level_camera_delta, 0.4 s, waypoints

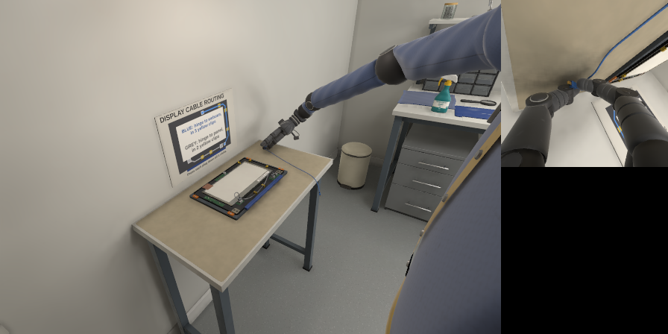R 52 618 1206, -77 58 -25, -7 -47 -88, 37, tips 0 -19 180, 15 -4 167, -15 84 179. Base. Camera 1468, -3 52 85, 100 5 0

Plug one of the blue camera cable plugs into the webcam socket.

R492500515500508500501t500499500i500500500m500500500 B500500500
